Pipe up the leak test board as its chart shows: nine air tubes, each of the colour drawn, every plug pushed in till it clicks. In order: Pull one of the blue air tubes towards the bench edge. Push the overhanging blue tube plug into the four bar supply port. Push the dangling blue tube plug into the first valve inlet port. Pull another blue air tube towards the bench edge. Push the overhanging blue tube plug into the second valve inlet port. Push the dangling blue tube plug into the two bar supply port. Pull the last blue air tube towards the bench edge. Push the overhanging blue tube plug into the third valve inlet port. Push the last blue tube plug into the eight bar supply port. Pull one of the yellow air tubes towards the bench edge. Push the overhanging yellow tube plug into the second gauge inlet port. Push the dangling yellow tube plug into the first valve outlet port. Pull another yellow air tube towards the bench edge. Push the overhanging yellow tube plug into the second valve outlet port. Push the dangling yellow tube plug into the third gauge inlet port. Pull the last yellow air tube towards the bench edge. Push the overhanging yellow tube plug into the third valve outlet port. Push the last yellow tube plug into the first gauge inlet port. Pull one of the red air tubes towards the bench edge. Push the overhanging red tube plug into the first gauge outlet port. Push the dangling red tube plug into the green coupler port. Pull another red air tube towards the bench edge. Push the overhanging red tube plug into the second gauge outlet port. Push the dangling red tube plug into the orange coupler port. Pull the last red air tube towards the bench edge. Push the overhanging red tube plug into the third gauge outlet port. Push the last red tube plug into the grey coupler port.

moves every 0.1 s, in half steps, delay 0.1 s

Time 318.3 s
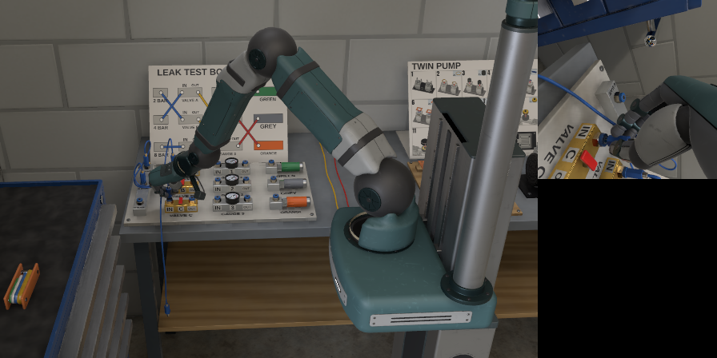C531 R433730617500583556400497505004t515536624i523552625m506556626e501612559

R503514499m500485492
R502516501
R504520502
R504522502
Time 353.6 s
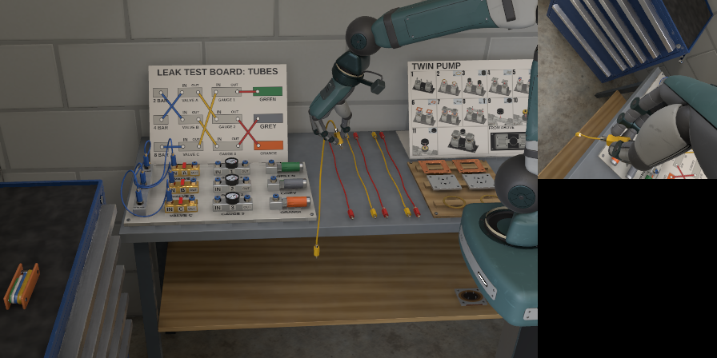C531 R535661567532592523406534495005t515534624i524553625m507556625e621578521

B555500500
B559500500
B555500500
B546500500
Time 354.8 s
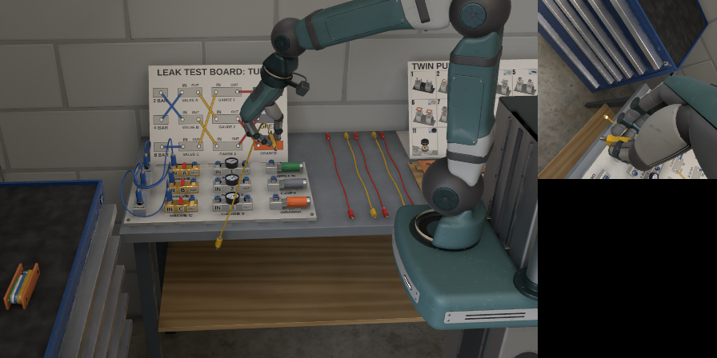C531 R500662565532592523406535495005t515534624i524553625m507556625e586578519

Rt499512496i499499500m499490495
hold
hold
hold
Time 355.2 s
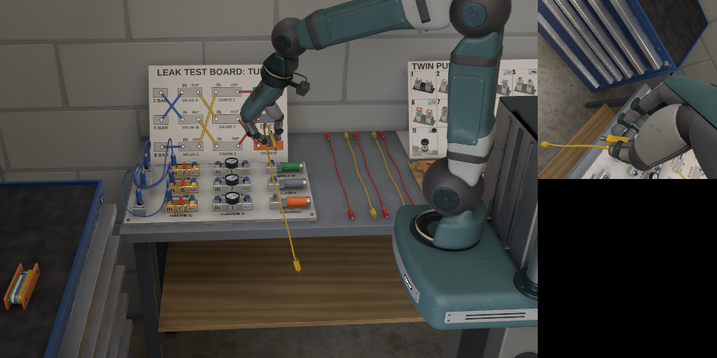C531 R501662565532592523406534495006t515534624i523554625m507556625e586578519

hold
R487516507503498504500
R472534517505496507500
R455558528509494512500
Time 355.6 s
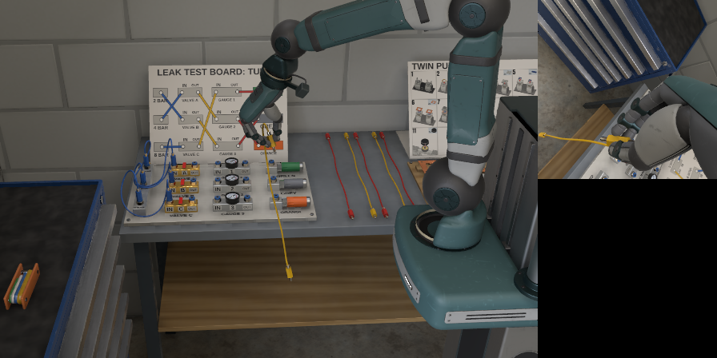C531 R499664565531592525406533494006t515534624i523554625m507556625e585578519

R442572534514492517500
R437582543515490518500
R436580549515492518500
R441576561515496518500
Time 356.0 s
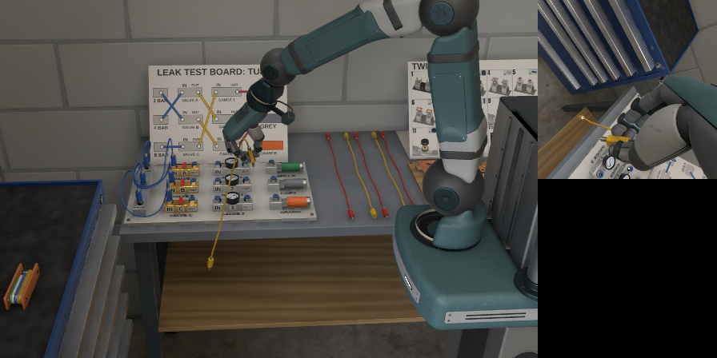C531 R487678574520592534403524492006t515534624i523554625m507556625e575579525

R448568574515500518500
R456560588515504515500
R463552596512506511500
R471544603512508511500
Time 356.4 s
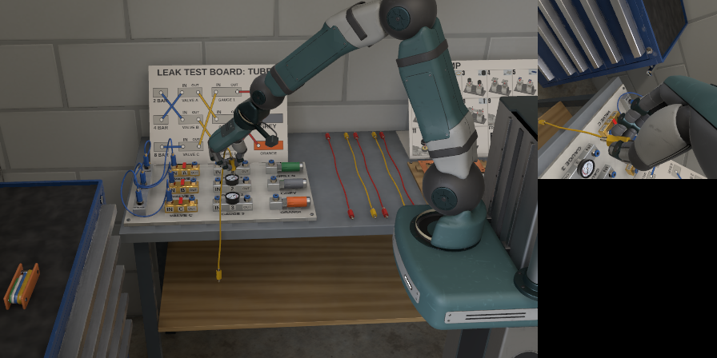C531 R476693592511590543401515495006t515534624i523554625m507556625e557586537

R473540606513510509500
R476538610511510509500
R476538610511508509500
R476538610512508507500m498489494
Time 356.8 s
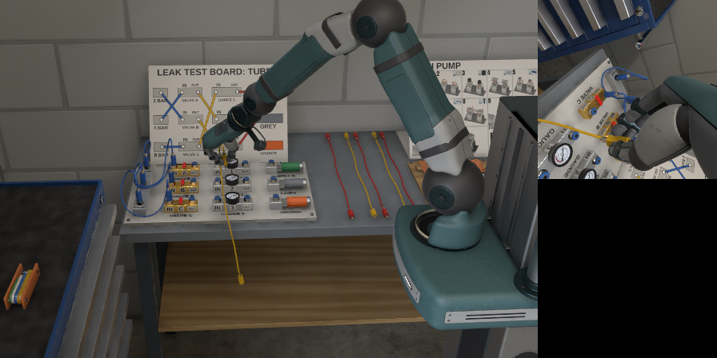C531 R471700611509587548400510502006t515534624i523554625m507556625e550592546

R475538607512508507500
R478538602512506507500
R479538591512506507500
R484538574509504505500t501513496i499495498m500493497
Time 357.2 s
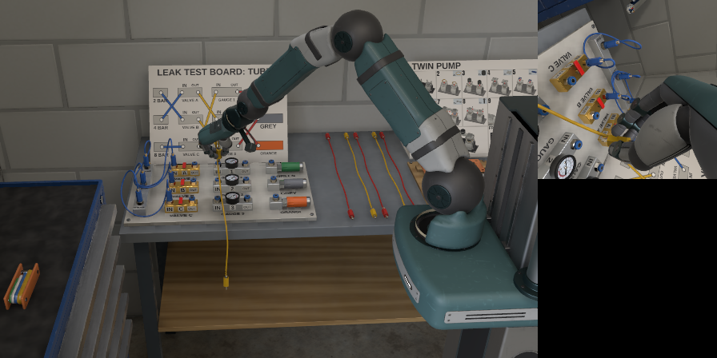C531 R465709634508583554400505508005t515534624i523554625m506555625e541606561

R488540555507502504500
R493548537505502503500
R496556520
R498556508
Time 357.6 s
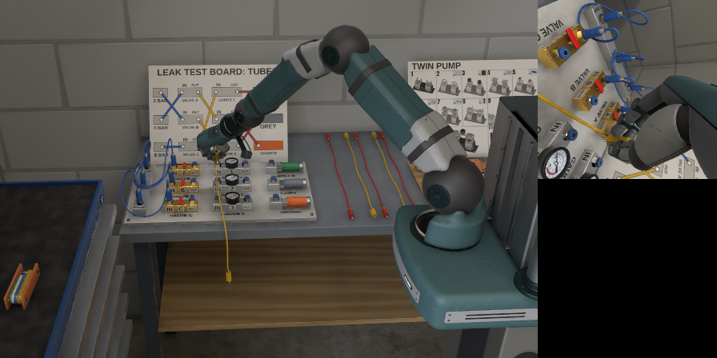C531 R463719643508582557401503510005t516534624i523553625m506556625e537615567

R499546502
R500528500
hold
hold
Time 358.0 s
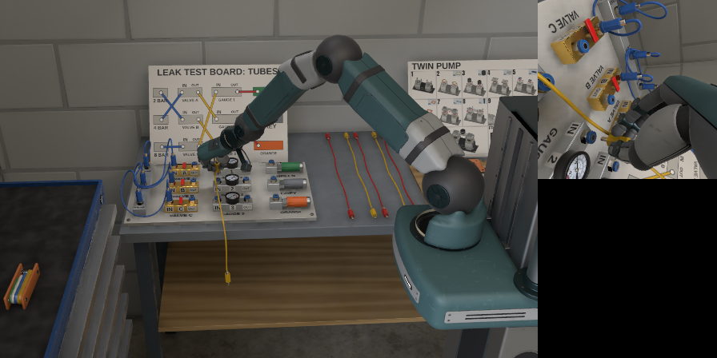C531 R463725643508582557400503510005t516534624i523553625m506556625e535619569

hold
R501510498498500499500
R501518498496500495500
R501518498
